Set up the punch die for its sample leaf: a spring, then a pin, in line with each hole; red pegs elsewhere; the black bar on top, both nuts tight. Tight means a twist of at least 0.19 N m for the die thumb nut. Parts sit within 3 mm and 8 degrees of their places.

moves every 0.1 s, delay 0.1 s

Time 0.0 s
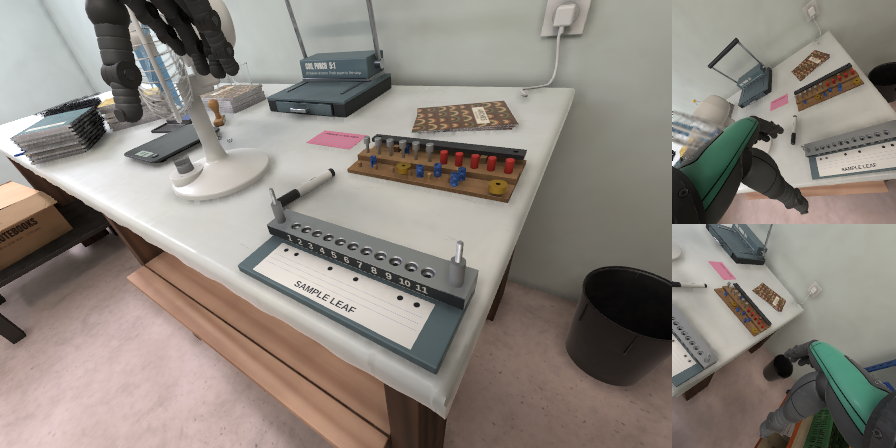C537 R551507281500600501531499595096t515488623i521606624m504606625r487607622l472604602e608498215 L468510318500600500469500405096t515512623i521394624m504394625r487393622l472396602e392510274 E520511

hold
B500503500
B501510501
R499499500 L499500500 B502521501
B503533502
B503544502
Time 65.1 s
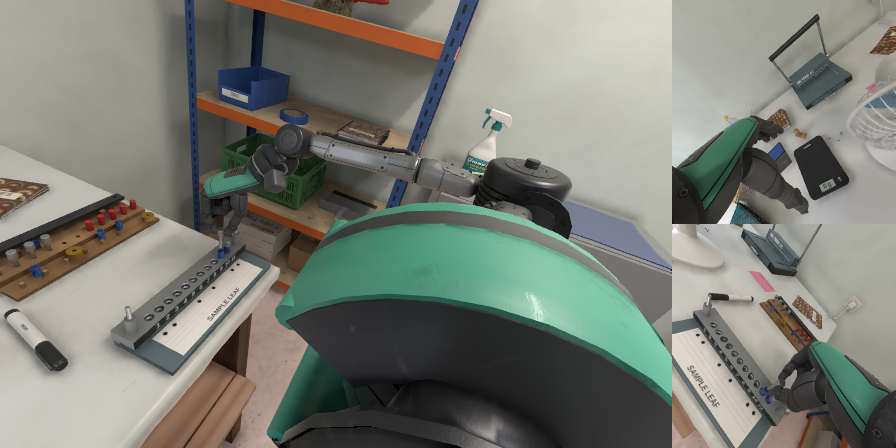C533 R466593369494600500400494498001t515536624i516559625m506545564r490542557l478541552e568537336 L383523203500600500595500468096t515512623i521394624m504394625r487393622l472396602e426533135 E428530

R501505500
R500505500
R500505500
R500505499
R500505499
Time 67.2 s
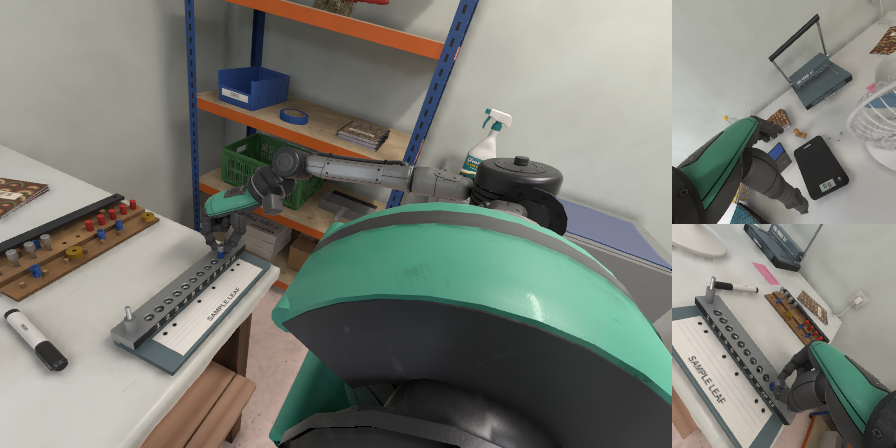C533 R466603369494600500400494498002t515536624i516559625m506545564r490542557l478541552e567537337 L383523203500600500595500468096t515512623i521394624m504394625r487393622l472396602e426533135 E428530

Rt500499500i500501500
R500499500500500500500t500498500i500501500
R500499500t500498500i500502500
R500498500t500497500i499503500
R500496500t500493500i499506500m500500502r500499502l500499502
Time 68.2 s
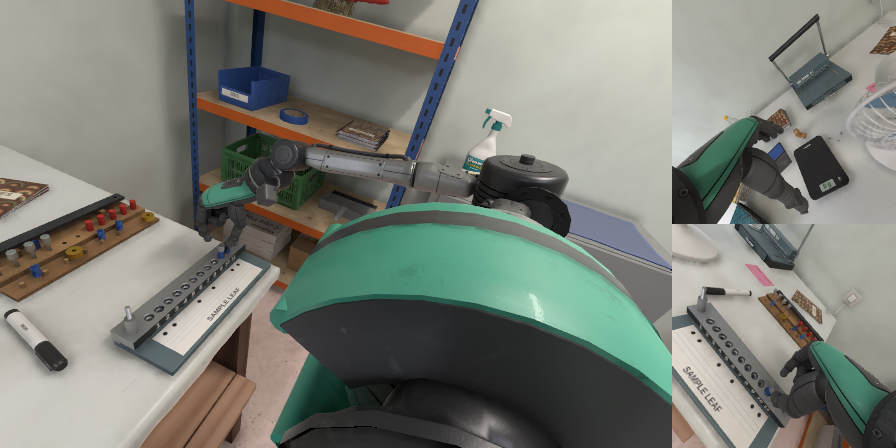C533 R463597368494600501401494508014t515527625i515567625m506544570r490541562l479540558e567536337 L383523203500600500595500468096t515512623i521394624m504394625r487393622l472396602e426533135 E428530

R474495491500520500500r500500502e488499508
R473497491500520500500m500500502r500500502l500500501
R473498491500520500500m500500502r500500502
R474499491501521500500r500500502
R474499491501521500500m500500502
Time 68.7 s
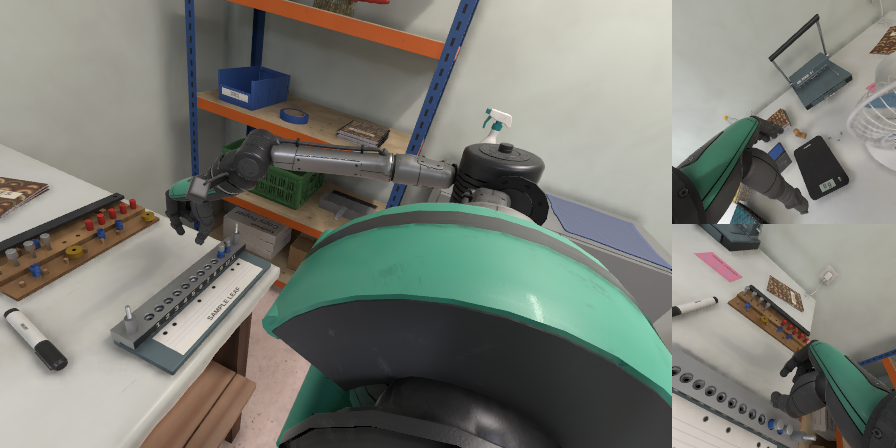C533 R451595364495600502409494541014t515527625i515567625m507544573r490541565l478539560e559536342 L383523203500600500595500468096t515512623i521394624m504394625r487393622l472396602e426533135 E428530

R474499491501521500500r500499501
R473499491500521500500
R473500491500521500500
R474500491501520500500
R474500491501520500500
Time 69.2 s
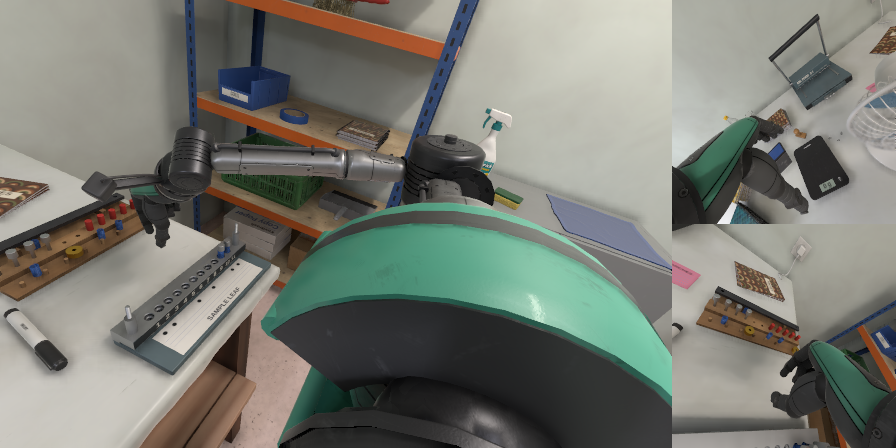C533 R437595359496600504429494570014t515527625i515567625m507544574r490540566l478539560e543539348 L383523203499600500595500468096t515512623i521394624m504394625r487393622l472396602e426533135 E428530

R474500491501520500500
R473500491500520500500
R473500491501520500500e453504502
R473501491501520500500
R474500491501520500500
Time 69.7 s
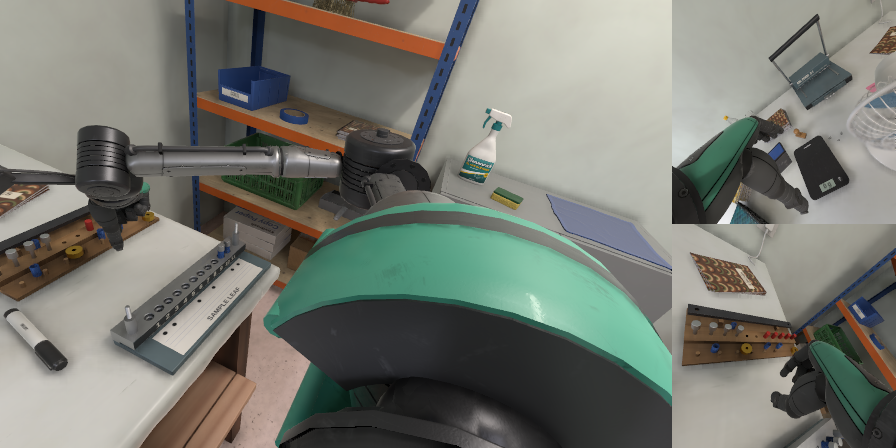C533 R424595355497600506457494590014t515527625i515567625m507544574r490540566l478539560e520542350 L383523203499600500595501468096t515512623i521394624m504394625r487393622l472396602e426533135 E428530

R474502491500520500500
R474502491501521500500
R474503491501520500500
R474503491501520500500
R474504491500520500500
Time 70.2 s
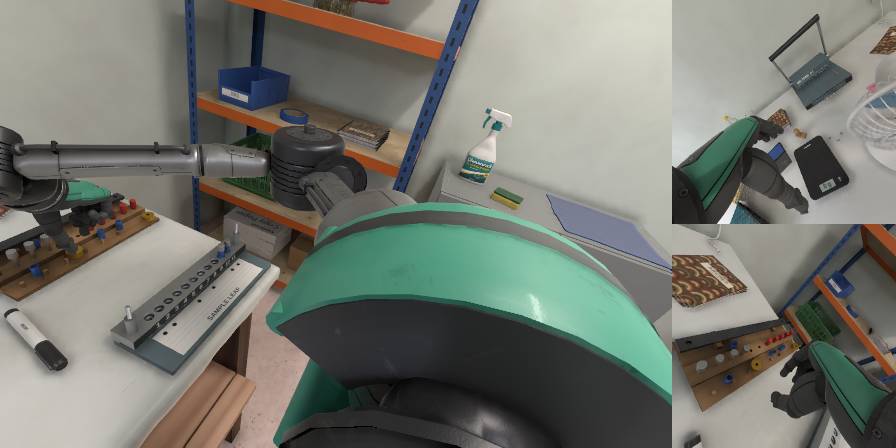C533 R411597351500600506491494599014t515527625i515567625m507544574r490540566l478539560e497545345 L383523203499600500595500468096t515512623i521394624m504394625r487393622l472396602e426533135 E428530

R474505491501520500500
R475507492501520501500
R476510492501520501500
R479513494500519501500e464504470
R486516495500516500500
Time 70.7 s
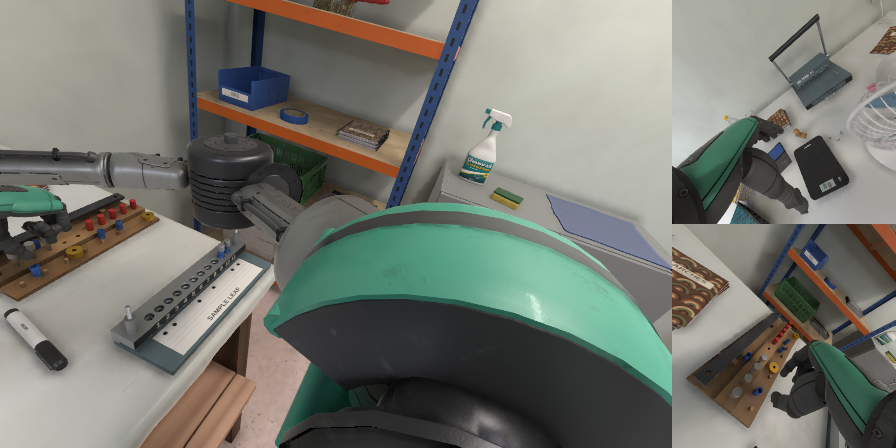C533 R399602346502600505526494596014t515527625i515567625m507544574r490540566l478539560e476549331 L383523203500600500595500468096t515512623i521394624m504394625r487393622l472396602e426533135 E428530

R493515498501511500500
R498512499501506500500
R499506501
hold
hold
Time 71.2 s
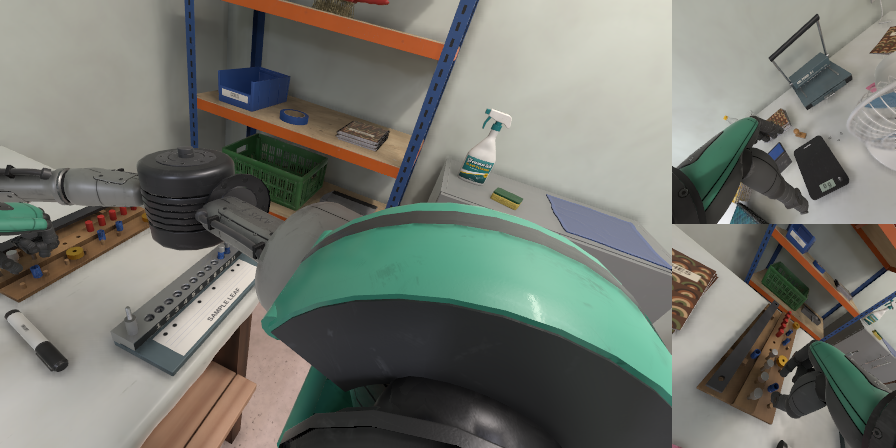C533 R397607346502600506536494593014t515527625i515567625m507544574r490540566l478539560e471551326 L383524203500600500595500468096t515512623i521394624m504394625r487393622l472396602e426533135 E428530

hold
hold
R501506499t500503500i500497500
R502511499t500506500i500495500
R502512499i500495500
R501506500t500505500i501494500
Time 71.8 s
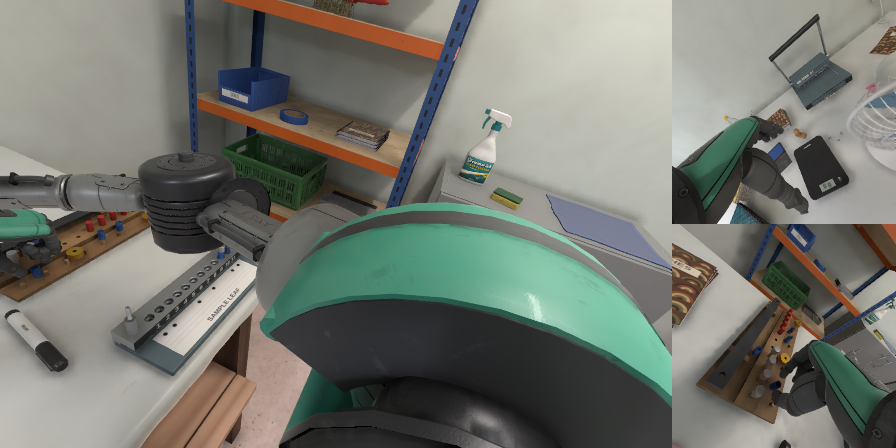C533 R397610346502600506536494593007t515531625i515563626m507544574r490540566l478539560e472552326 L383524203500600500595500468096t515512623i521394624m504394625r487393622l472396602e426533135 E428530

R500503500t500505500i501494500
Rt500505500i501494500
Rt500505500i501494500
R500498500t500504498i500496498m500500499
R501490500500497500500t500508497i501492497m500500497r500500497l501500498
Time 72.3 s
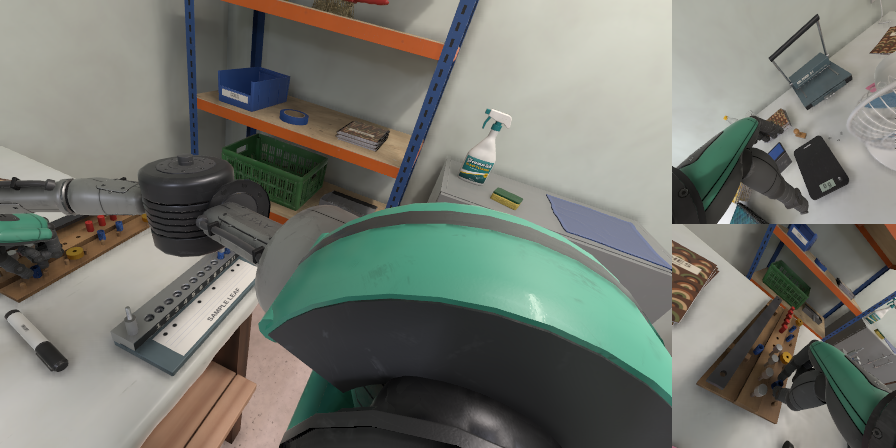C533 R397611346502600506536494593001t515535625i516558626m507544574r490540566l478539560e471553326 L383524203500600500595500468096t515512623i521394624m504394625r487393622l472396602e426533135 E428530

R502481500500494500500t500509496i501491496
R506476501500488500500t501509497m500500497r500500497l501501497
R511476501499483500500m500500497r500500497
R517480502499480500500m500500497r500500497l501500498
R520484503499480500500m500500497r500500497l500500498e535489528
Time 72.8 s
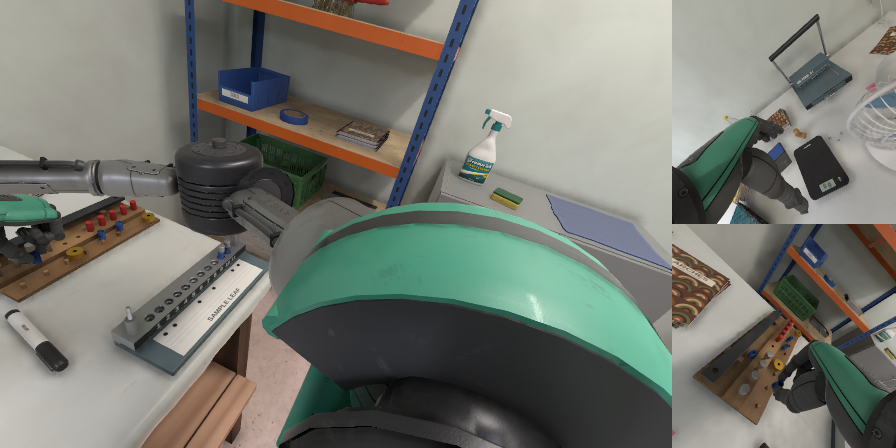C533 R401601346501600506515494599000t515535624i516557625m507544569r490540561l479540556e481549335 L383524203500600500595500468096t515512623i521394624m504394625r487393622l472396602e426533135 E428530

R523487504500480500500e537489526
R524489504500480499500m500500497r500501497l500500498
R526491504499479499500
R526493504499479500500m500500497r500501498l500501498
R527495504499480500500
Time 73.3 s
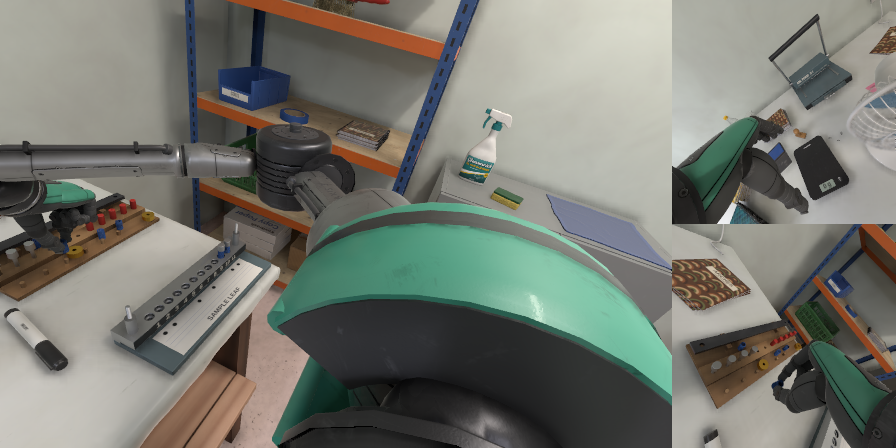C533 R413595348498600506479494598000t515535624i516557625m507544566r490541558l478540553e502544346 L383523203500600500595500468096t515512623i521394624m504394625r487393622l472396602e426533135 E428530

R526496504499480500500m500501497r500501499l500501498
R526497504499480499500
R526497504499480500500
R527497504500479500500r499501499
R527498504500479500500
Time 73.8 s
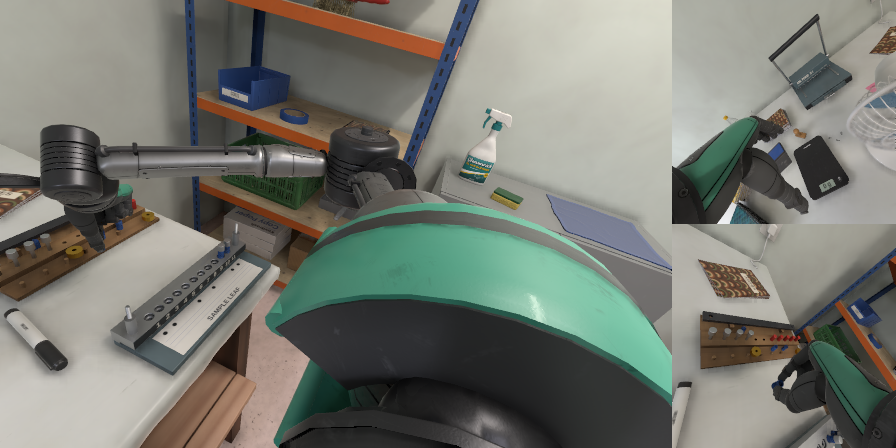C533 R426594350497600505446494584001t515535624i516557625m507545563r490542557l478541551e524542350 L383523203500600500595500468096t515512623i521394624m504394625r487393622l472396602e426533135 E428530

R527498504499480500500
R526499504499480500500
R526499504499480500500
R526499504499479500500
R526499505499479500500
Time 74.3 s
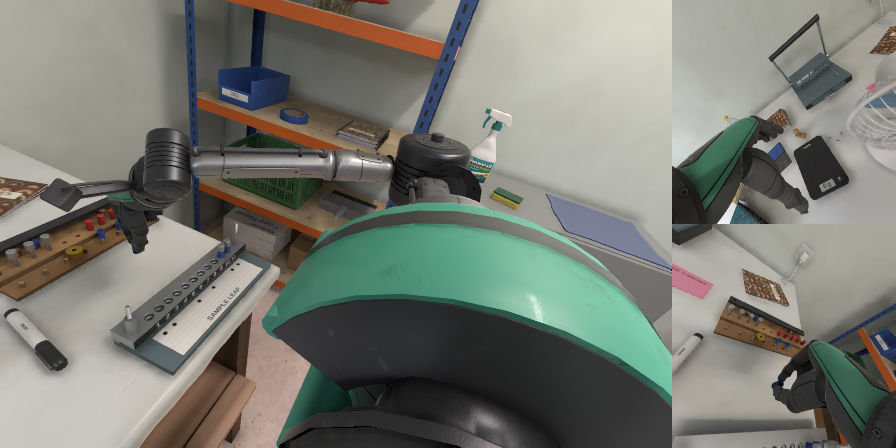C533 R439593352495600504420494560001t515535624i516557625m507545563r489542556l478541551e546538347 L383523203500600500595500468096t515512623i521394624m504394625r487393622l472396602e426533135 E428530

R527500505499479500500
R527502504499480500500
R527502504499480500500e530496485
R526504504500479500500e525498486
R525505505500479500500
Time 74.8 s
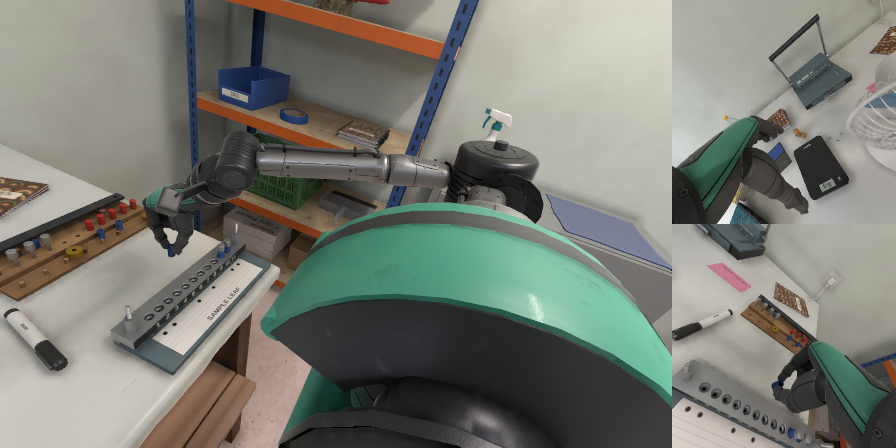C533 R452594354494600502404494528001t515535624i516557625m507545563r489542556l478541551e562535340 L383523203500600500595500468096t515512623i521394624m504394625r487393622l472396602e426533135 E428530

R524509504500479500500
R521513503499480500500
R514516502500484500500
R507517501500489500500
R502513500500494500500
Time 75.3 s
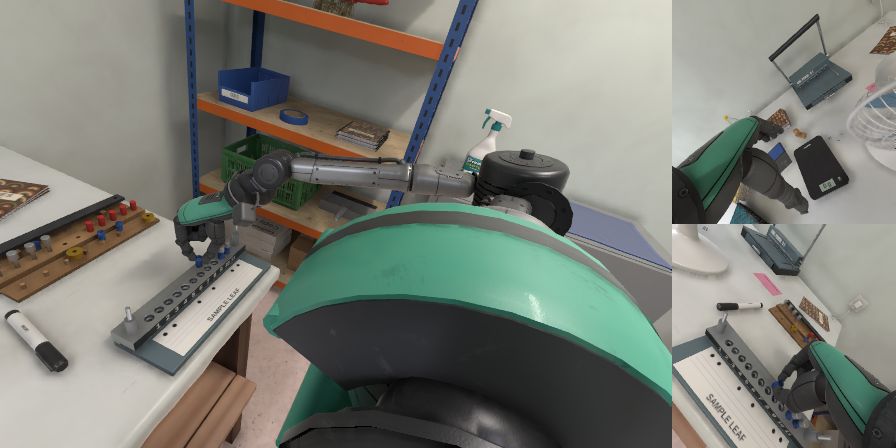C533 R460601356494600500400494500001t515535624i516557625m507545563r489542556l478541551e567535337 L382524203500600500595500468096t515512623i521394624m504394625r487393622l472396602e426533135 E428530

R501507500
hold
hold
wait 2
R500501500
R500503501
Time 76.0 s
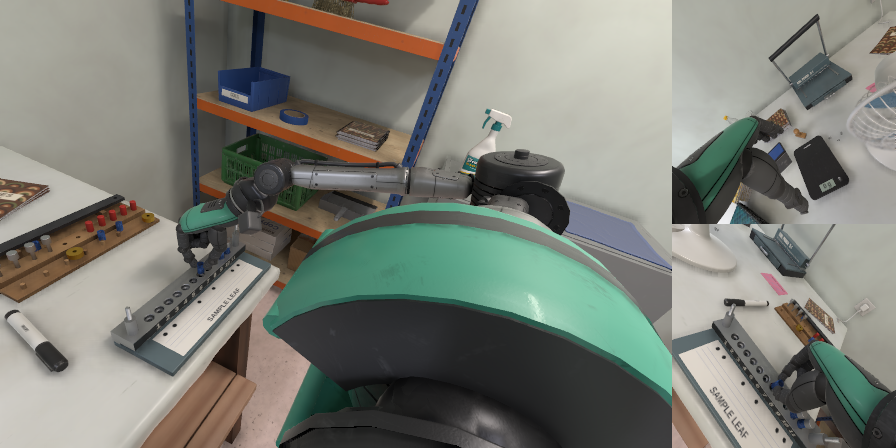C533 R461603356494600500400494498001t515535624i516557625m507545563r489542556l478541551e566535337 L382524203500600500595500468096t515512623i521394624m504394625r487393622l472396602e426533135 E428530

R500504501
R500505500
R500505500
R500504500
R500502500
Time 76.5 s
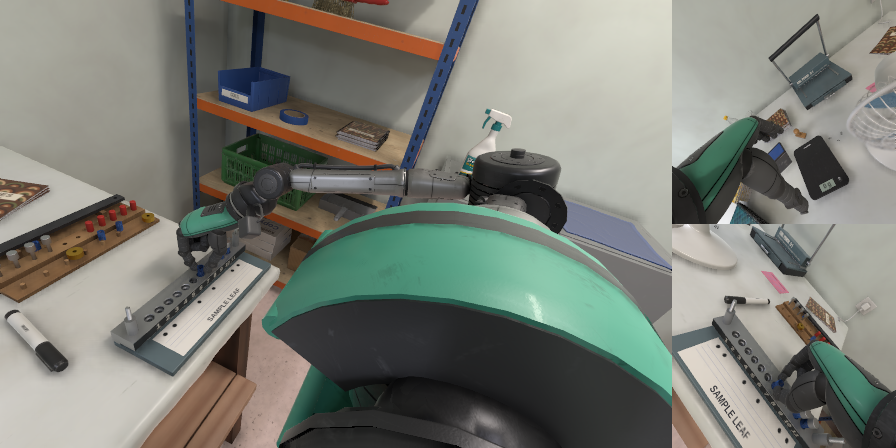C533 R461605356494600500400494498001t515535624i516557625m507545563r489542556l478541551e566535338 L382524203500600500595500468096t515512623i521394624m504394625r487393622l472396602e426533135 E428530

R500501500
hold
hold
hold
Rt501505499i501496499
R500499500500499500500t500501500i500499500
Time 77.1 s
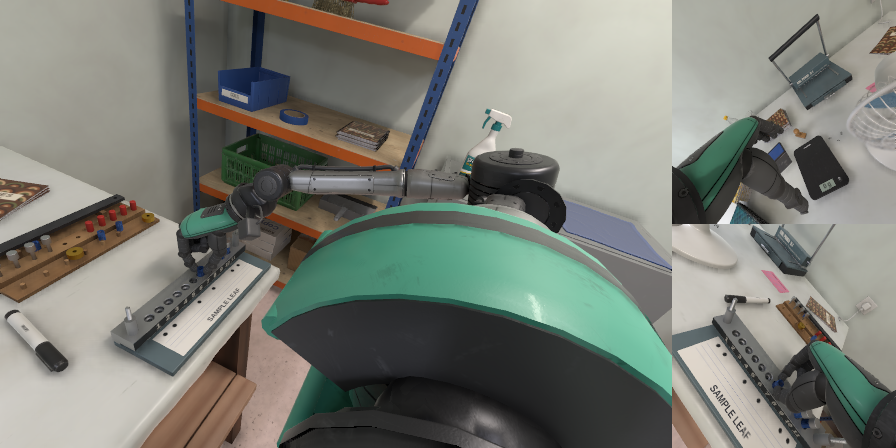C533 R461606356494600500400494498001t515535624i516558625m507545563r489542556l478541551e566535338 L382524203500600500595500468096t515512623i521394624m504394625r487393622l472396602e426533135 E428530

Rt500499500i500501500
R500499500500500500500t500498500i500501500
Rt500498500i500502500
R500498500t500497500i499503500
R500496500t500493500i499508500m500499504r500500503l500500502
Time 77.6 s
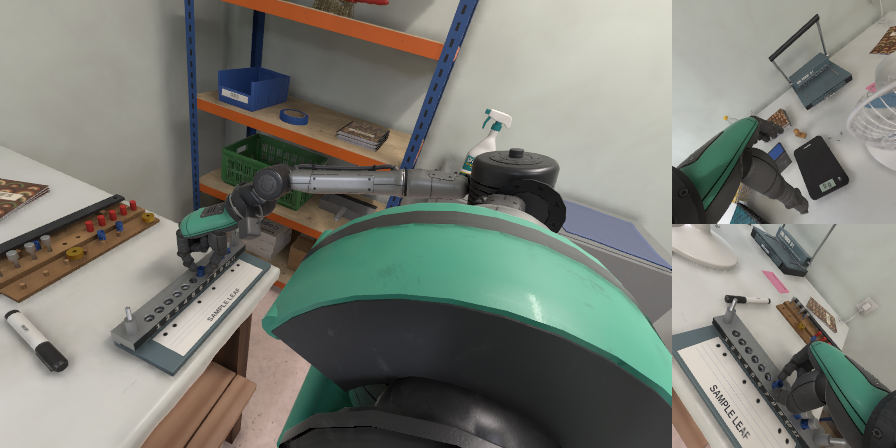C533 R460605356494600500400494497006t515532624i516560626m507545563r489542556l478541551e566535338 L382524203500600500595500468096t515512623i521394624m504394625r487393622l472396602e426533135 E428530

R500494500r500499504l500499503
R496488500m499499508r501497504l501498506
R489483500m499500505r500499505
R473484501m500501504r500500504l500500503
R458489502m500500502r500501503l500500502
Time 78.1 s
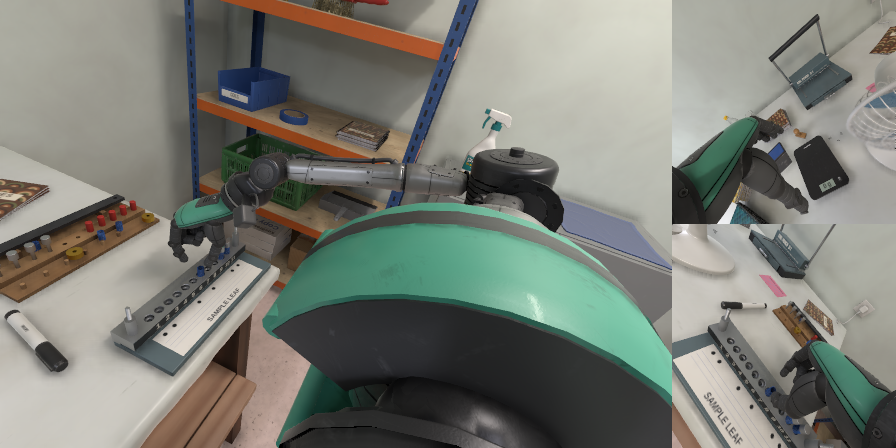C533 R456600356494600500400494497015t515526624i515568626m506544571r490540563l478540557e563536340 L382524203499600500595501468096t515512623i521394624m504394625r487393622l472396602e426533135 E428530

R448495503m500500502r500500502
R445498503m500500502r500500502
R445499503m500500502l501500501
R445499503m500500502r500500501
R445499503
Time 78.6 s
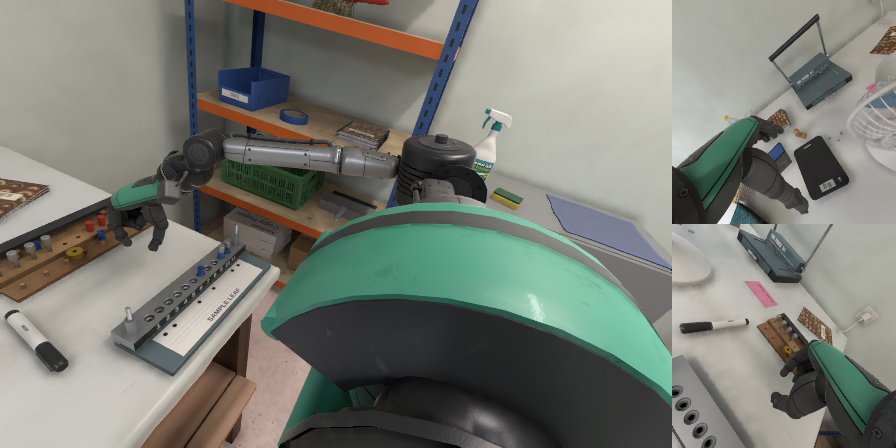C533 R429598358494600499400494497015t515526624i515568626m506544574r490540566l479539559e539540349 L382524203499600500595501468096t515512623i521394624m504394625r487393622l472396602e426533135 E428530

R445500503
R445500503e447505501
R446500503e445503498
R449500503
R455503503
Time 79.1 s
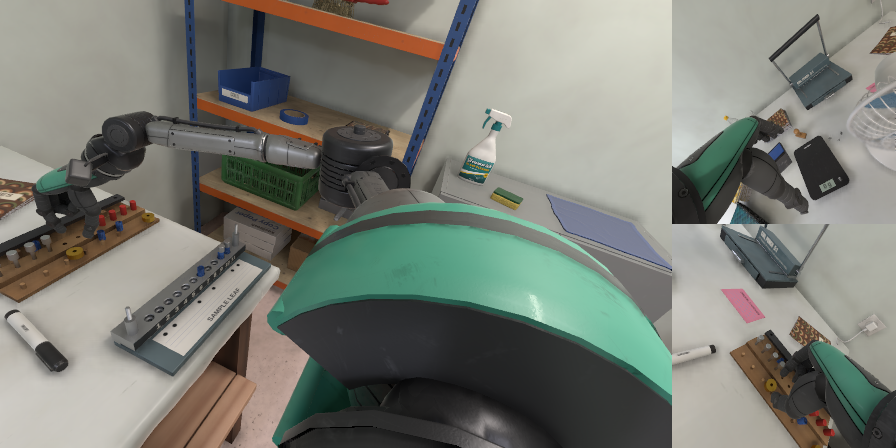C533 R402598359494600499400494497015t515526624i515568626m506544574r490540566l479539559e512542349 L383523203500600500595500468096t515512623i521394624m504394625r487393622l472396602e426533135 E428530

R468505502
R483508502
R495508502
R499505501
R500502500501500500500
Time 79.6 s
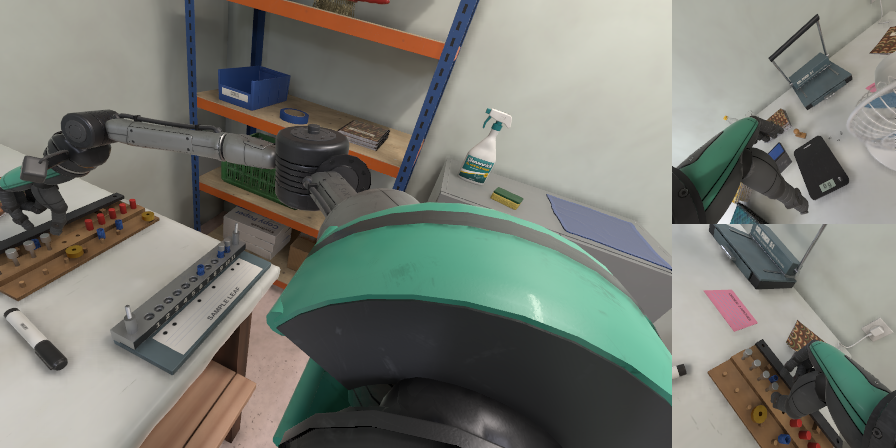C533 R393601359494600499400494497015t515526624i515568626m506544574r490540566l479539559e503545347 L383523203499600500595501468096t515512623i521394624m504394625r487393622l472396602e426533135 E428530

hold
hold
hold
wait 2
R501506500t500503500i500496500
R501512500t500505500i500494500
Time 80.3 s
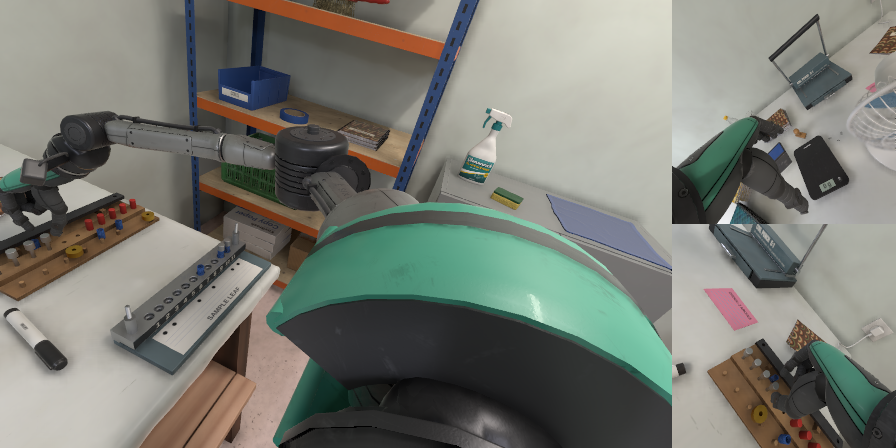C533 R393601359494600500400494497015t515526624i515568626m506544574r490540566l479539559e503545347 L383523203500600500595500468096t515512623i521394624m504394625r487393622l472396602e426533135 E428530

R501513500t500505500i500494500
R500507500t500505500i501494500
R500502500t500504500i501494500
R500500500t500504500i501494500
Rt500505500i501493500
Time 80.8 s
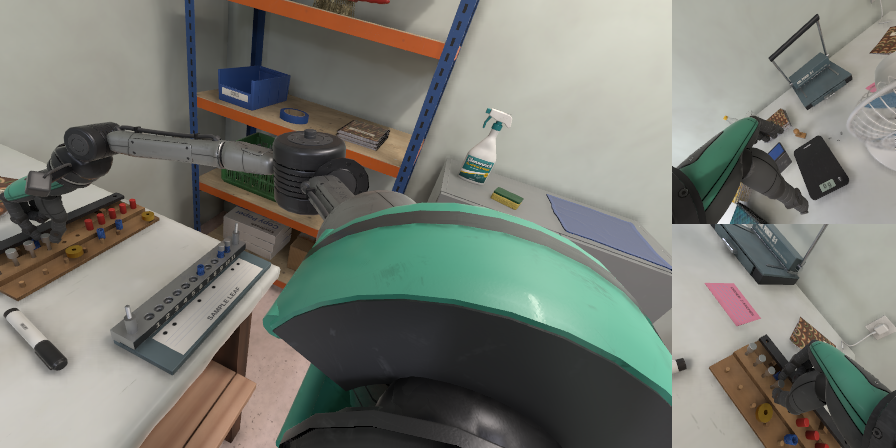C533 R393605359494600500400494497003t515533625i516559626m506544574r490540566l479539559e502546346 L383523203500600500595500468096t515512623i521394624m504394625r487393622l472396602e426533135 E428530

R500498500t500504499i500495498m500500499
R501489500t500508497i501491496m500500497r500500497l500500498
R503477500t501508497
R516467499t501511497i502490497m500500497r500500497l501500497
R532466497m500500497r500500497
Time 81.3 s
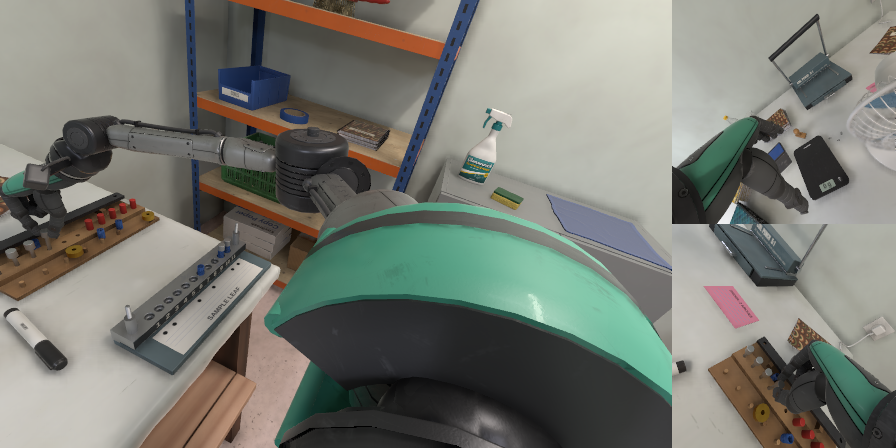C533 R394599359494600500400494497002t515534624i516557626m506544572r490540563l479540557e506544348 L383523203500600500595500468096t515512623i521394624m504394625r487393622l472396602e426533135 E428530

R547473498t501510498m500500497l501500498e549486510
R555482497m500500497r500500497l500500498e557489506
R559490497
R560493496m500500497r500501497l500500498
R561498496
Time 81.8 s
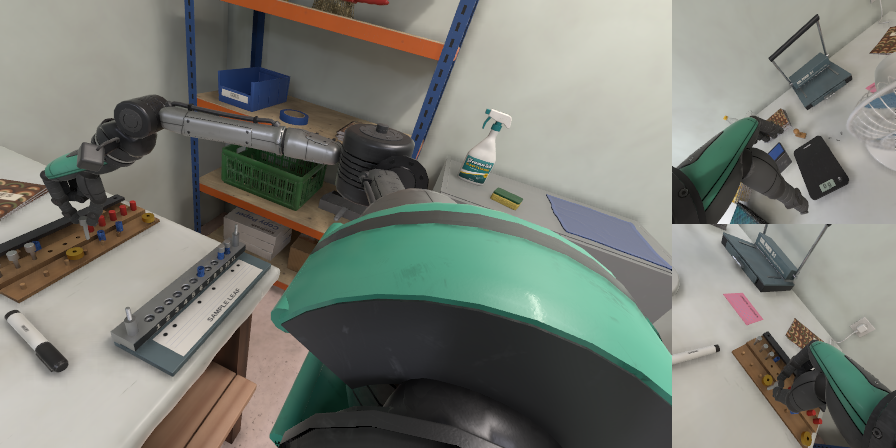C533 R418590358493600501400493497001t515534625i516557626m506544567r490540560l479540554e532540350 L382524203499600500595501468096t515512623i521394624m504394625r487393622l472396602e426533135 E428530

R560498496m500500497l500501498
R560499497499500500500e557496484
R560499496m500501498r500501499l500501499e555498479
R557501496e550499476
R551501497e544498475
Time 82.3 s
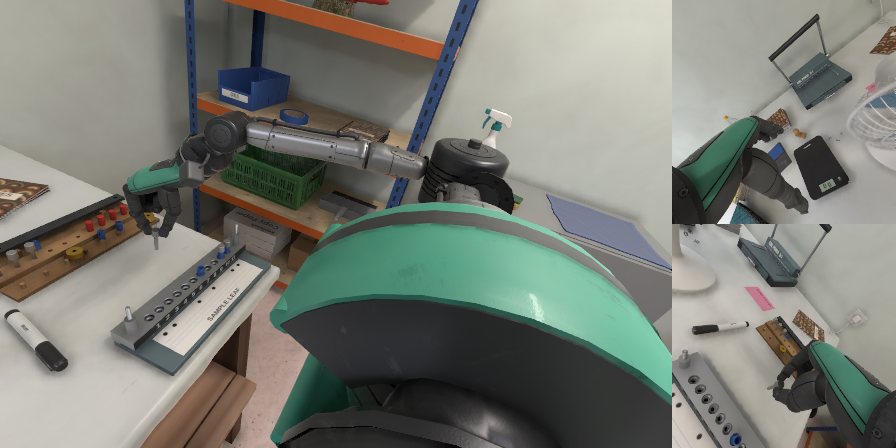C533 R448589356493600501400493498002t515534625i516557626m506545564r490542557l478541552e560537341 L383523203500600500595500468096t515512623i521394624m504394625r487393622l472396602e426533135 E428530

R537507498
R520510499
R508511499
R502506500499500499500
R501502500
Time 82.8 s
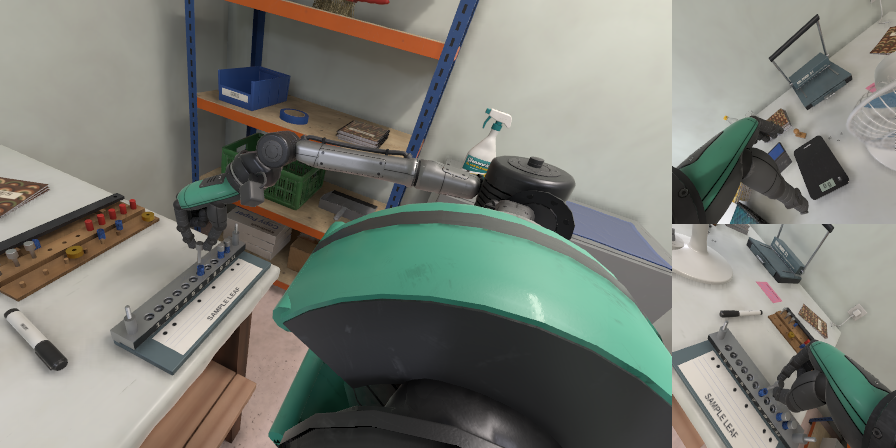C533 R461592356493600500400493498002t515534625i516557626m506545563r490542557l478541552e569536336 L383523203500600500595500468096t515512623i521394624m504394625r487393622l472396602e426533135 E428530

hold
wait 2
R500500500
R499501500500500499500
R499502500501500497500
R499504501t502510497r499501499l500501500
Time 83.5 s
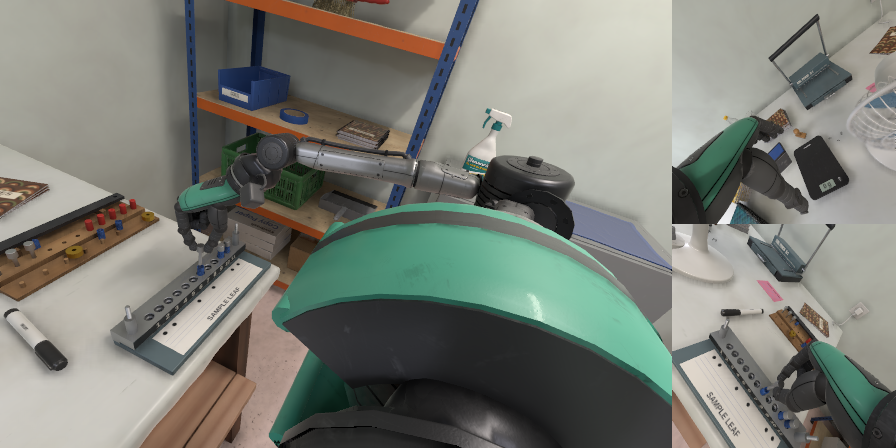C533 R461593356495600500400495498002t515534625i516557626m506545563r490542557l478541552e568536336 L383523203500600500595500468096t515512623i521394624m504394625r487393622l472396602e426533135 E428530

R499505501
R500505500
R501504500
R501505500
R500505500
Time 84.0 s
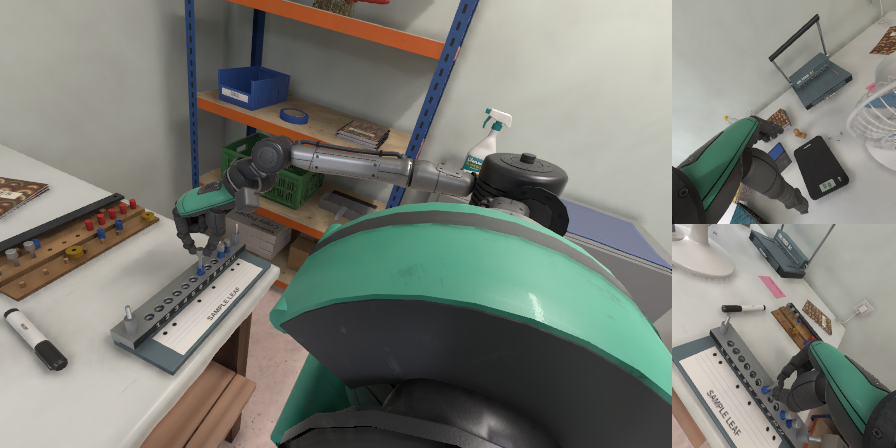C533 R461595356497600501400497498002t516534625i516557626m506545563r490543556l478542552e567536337 L383523203500600500595500468096t515512623i521394624m504394625r487393622l472396602e426533135 E428530

R500506499
R500505500
R500505500
R500505500
R501505499
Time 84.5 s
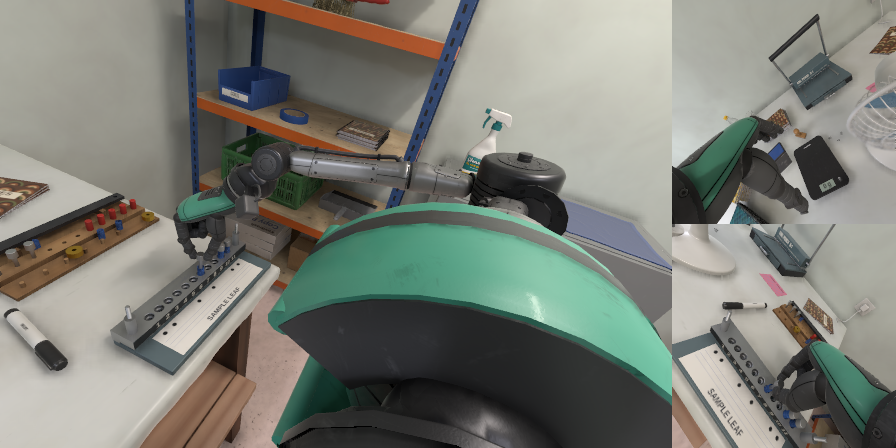C533 R461598356497600501400497498002t516534625i516557626m506545563r490543556l478542552e567536337 L383523203500600500595500468096t515512623i521394624m504394625r487393622l472396602e426533135 E428530

R501505500
R500505500
R500506500
R500505500
R500505500
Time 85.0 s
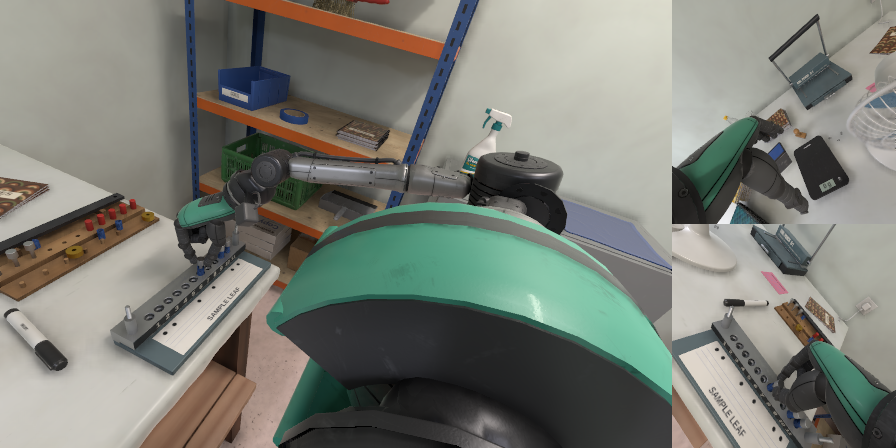C533 R461601356497600500400497498002t516534625i516557626m506545563r490543557l478542552e566536337 L383523203500600500595500468096t515512623i521394624m504394625r487393622l472396602e426533135 E428530

hold
hold
hold
Rt501505499i501495499
R500499500500499500500t500501500i500499500
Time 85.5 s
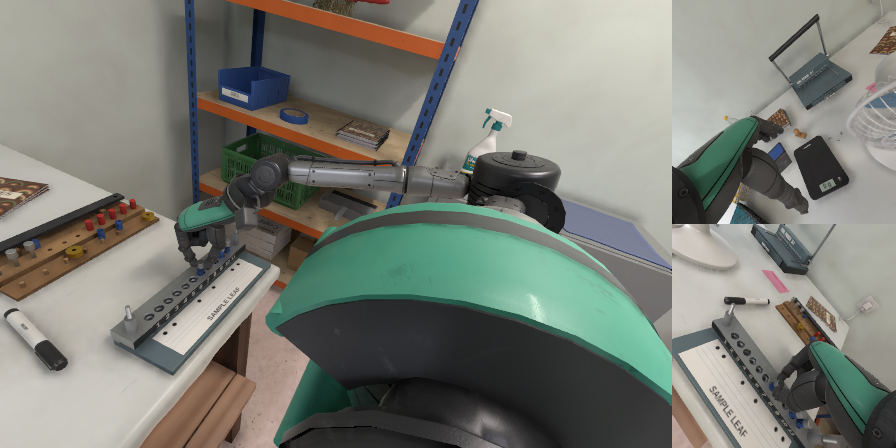C533 R461602356497600501400497498002t516534625i517558626m506545563r490543556l478542552e566536338 L383523203500600500595500468096t515512623i521394624m504394625r487393622l472396602e426533135 E428530

Rt500499500i500501500
R500499500500500500500t500498500
Rt500498499i500502499
R500498500t500497500i499503500
R500496500t500493500i499509500m500498503r500499502l501498502
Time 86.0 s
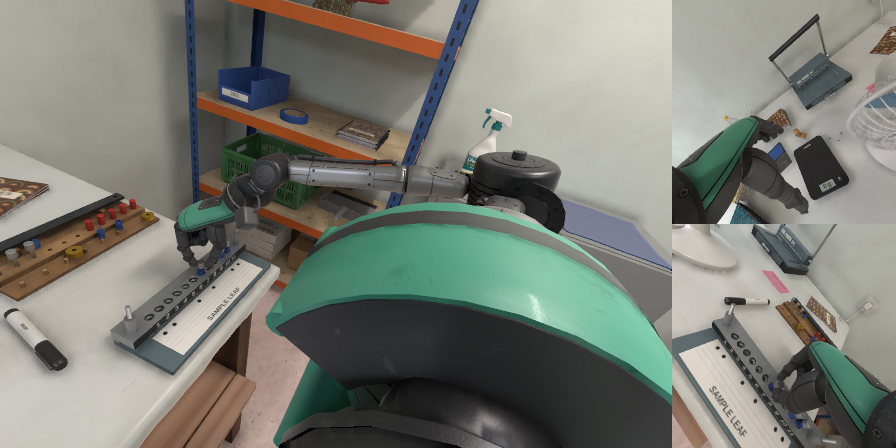C533 R461602356497600501400497497006t516531625i516560626m507545563r490543556l478542552e566536338 L383523203500600500595500468096t515512623i521394624m504394625r487393622l472396602e426533135 E428530

R500494500500501500500t500494500i499508500m500499504r501497504l500499503
R498489501500504500500t499497500i499505499m500499507r500498506l500498505
R494485502500509500500m500500506r500499504
R488486504500514500500m500501504l500500503
R482490505501518500500m500500502r500500502l501500502
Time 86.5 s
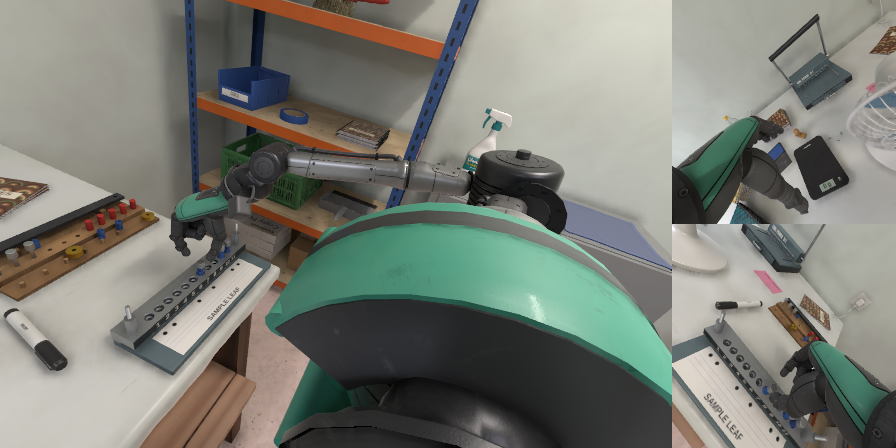C533 R458597357497600501400497508015t515526625i515568626m507544571r490540563l478540557e565535338 L383523203500600500595500468096t515512623i521394624m504394625r487393622l472396602e426533135 E428530

R478494507501520500500m500500502r500500502
R477496507501520500500r500500502l501500501
R478498508500520500500m500500502r500500502l500500501
R478499507501521501500
R478499508501521501500
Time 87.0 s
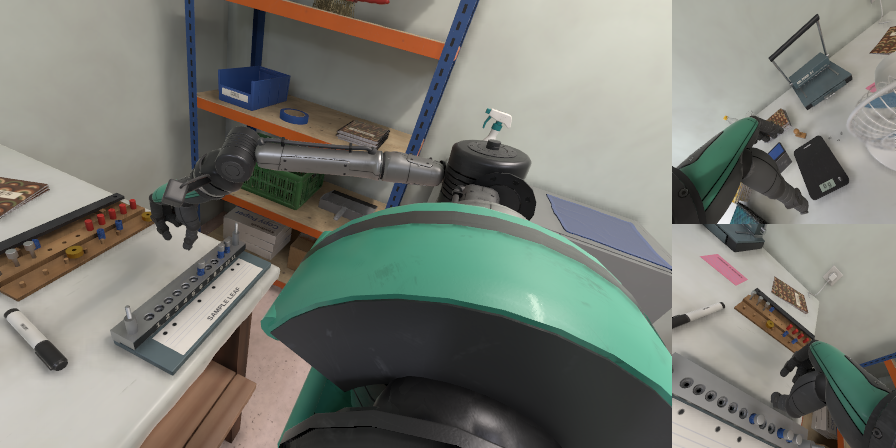C533 R447595360497600502409496541015t515526625i515568625m507543574r490540566l478539559e556536343 L383523203500600500595500468096t515512623i521394624m504394625r487393622l472396602e426533135 E428530

R477499508501521501500
R477500508501520500500
R477500507501520500500
R478500507501520500500
R478500507501521500500
